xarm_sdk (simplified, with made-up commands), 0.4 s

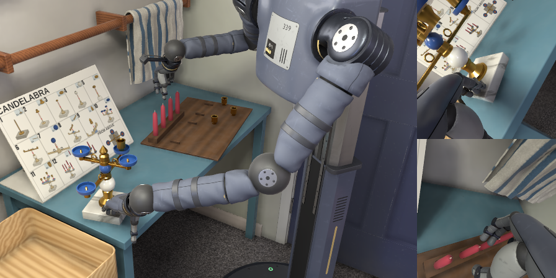R 249 -552 191, 1 1 -100, -2 -100 -1, 39, tips 15 20 125, 24 74 125, 6 74 126, -10 41 66, -21 39 59. L 526 -67 33, 12 -16 -98, -13 98 -17, 96, tips 15 12 123, 21 -106 124, 4 -106 126, -13 -107 122, -28 -104 102. Base. Camera 735 935 882, -36 -79 -49, -91 40 3
right.set_servo_cartesian([249.3, -551.9, 191.2, -179.6, -0.6, -1.3])
right.set_gripper_position(347)
right.move_thumb(15.3, 19.8, 124.6)
right.move_index(24.2, 73.7, 125.2)
right.move_middle(6.3, 74.2, 125.6)
right.move_ring(-10.0, 40.6, 66.1)
right.move_little(-21.1, 39.3, 59.3)
left.set_servo_cartesian([526.3, -67.2, 32.5, -170.1, 5.6, -171.3])
left.set_gripper_position(850)
left.move_thumb(15.0, 12.1, 123.0)
left.move_index(20.9, -106.1, 124.1)
left.move_middle(4.0, -106.2, 125.8)
left.move_ring(-12.6, -106.9, 121.5)
left.move_little(-28.2, -104.4, 102.2)
base.move(0.0, 0.0, 0.0)

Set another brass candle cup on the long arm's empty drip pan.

right.set_servo_cartesian([129.9, -573.2, 151.7, -179.8, -0.3, -28.5])
right.set_gripper_position(346)
right.move_thumb(15.7, 19.5, 124.6)
right.move_index(24.2, 74.5, 125.1)
right.move_ring(-10.0, 40.8, 65.9)
right.move_little(-20.7, 39.3, 59.3)
left.set_servo_cartesian([526.0, -66.9, 29.0, -170.9, 5.5, -171.3])
left.set_gripper_position(849)
left.move_thumb(15.0, 12.0, 123.1)
left.move_index(20.8, -105.1, 123.9)
left.move_middle(3.0, -105.6, 126.1)
base.move(0.0, -0.1, 0.0)
